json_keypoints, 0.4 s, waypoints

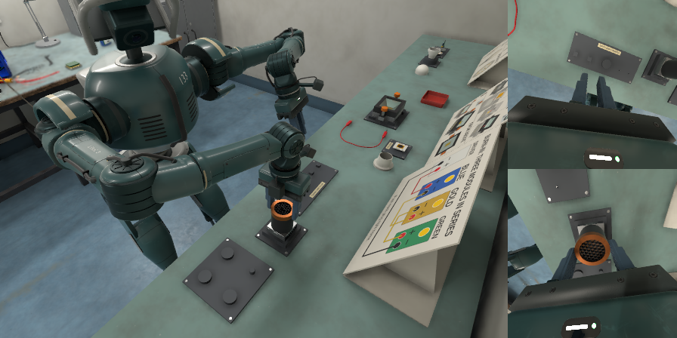R 457 36 104, 0 0 -100, 100 9 0, 59. L 353 272 159, 34 5 -94, 14 -99 0, 18. Base. Camera 728 -381 671, -49 57 -66, 77 63 -3
{"right": {"points": [456.6, 36.3, 224.4, 417.7, 32.2, 104.2, 496.6, 39.7, 104.5]}, "left": {"points": [312.8, 266.2, 271.4, 355.6, 253.2, 158.5, 350.4, 291.3, 158.6]}, "base": [0.0, 0.0, 0.000]}

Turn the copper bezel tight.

{"right": {"points": [456.8, 36.6, 224.5, 421.4, 43.4, 104.3, 493.1, 28.9, 104.6]}, "left": {"points": [312.7, 266.3, 271.4, 355.6, 253.3, 158.4, 350.4, 291.4, 158.6]}, "base": [0.0, 0.1, 0.000]}
